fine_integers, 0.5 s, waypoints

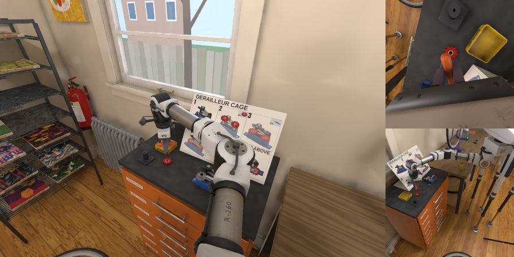R 884 21 92, 2 0 -100, 100 1 2, 15. Base. Head -8 33. Camera 258 -12 594, 83 -12 -55, -14 -99 0
88438,2121,9172,21962,22288,219,1511,0,0,0,-1382,5772

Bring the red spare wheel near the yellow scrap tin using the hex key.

87761,1610,9172,22001,22326,165,18,-49,7,1,-1377,5776
